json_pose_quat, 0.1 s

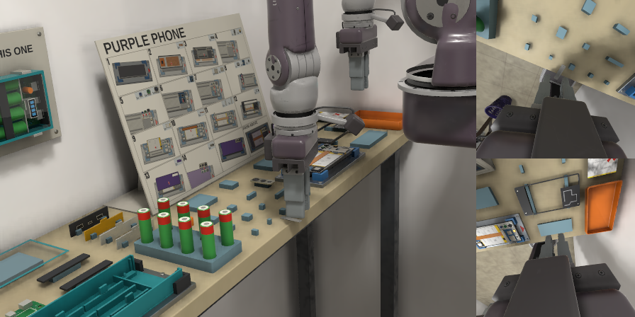R 370 -255 128, -1 0 -100, 0 -100 0, 12. L 286 194 28, 1 -1 -100, 25 -97 1, 23. Base. Camera -137 954 394, 54 -78 -31, -83 -55 -7
{"right": {"position": [0.370, -0.255, 0.128], "rotation": [0.001, 1.000, 0.001, -0.004], "gripper": 0.012}, "left": {"position": [0.286, 0.194, 0.028], "rotation": [0.004, 0.992, 0.124, 0.006], "gripper": 0.023}, "base": [0.000, 0.000, 0.000]}

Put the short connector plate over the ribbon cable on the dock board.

{"left": {"position": [0.281, 0.193, 0.027], "rotation": [0.001, 0.999, 0.046, 0.002]}}
